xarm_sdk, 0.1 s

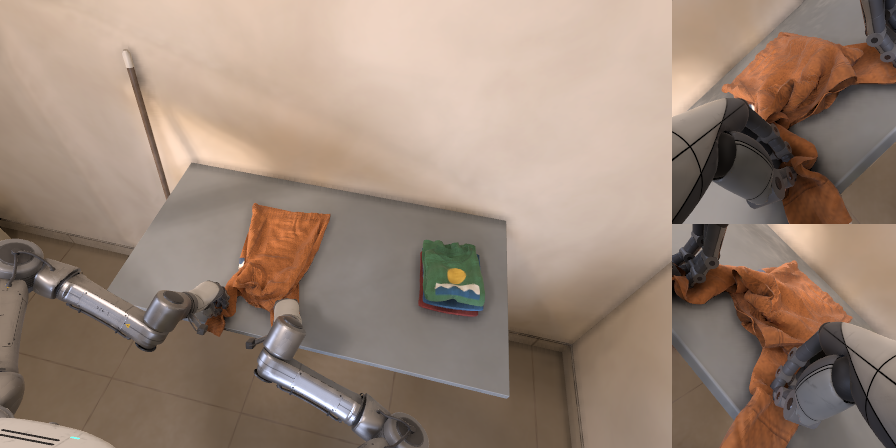R 544 -121 15, 4 1 -100, 95 31 4, 0, tips 19 53 129, 25 61 134, 6 57 132, -11 59 132. L 546 79 16, 4 -1 -100, -98 21 -4, 0, tips 18 -48 130, 24 -63 135, 6 -61 134, -11 -59 131. Base. Camera 99 -358 1104, 60 13 -79, 23 -97 1
right.set_servo_cartesian([544.3, -121.0, 15.3, 177.6, -0.1, 108.0])
right.set_gripper_position(0)
right.move_thumb(19.3, 52.7, 129.2)
right.move_index(24.8, 61.4, 134.5)
right.move_middle(5.7, 57.2, 132.3)
right.move_ring(-11.0, 59.2, 131.7)
left.set_servo_cartesian([546.0, 78.6, 15.9, -177.8, 0.0, -102.1])
left.set_gripper_position(0)
left.move_thumb(18.4, -47.9, 130.4)
left.move_index(24.0, -62.6, 134.9)
left.move_middle(5.9, -61.2, 133.9)
left.move_ring(-11.2, -59.2, 131.3)
base.move(0.0, 0.0, 0.0)

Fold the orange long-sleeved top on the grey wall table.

right.set_servo_cartesian([545.2, -120.5, 11.4, 178.0, 0.1, 108.0])
right.move_thumb(20.9, 72.5, 118.9)
right.move_index(22.1, 42.8, 126.5)
right.move_middle(5.7, 52.4, 130.3)
right.move_ring(-11.0, 57.8, 131.7)
left.set_servo_cartesian([547.8, 79.1, 12.5, -178.1, 0.1, -102.1])
left.set_gripper_position(4)
left.move_thumb(20.4, -71.2, 118.7)
left.move_index(21.8, -43.0, 126.8)
left.move_middle(5.7, -53.2, 130.6)
left.move_ring(-11.2, -57.4, 131.2)
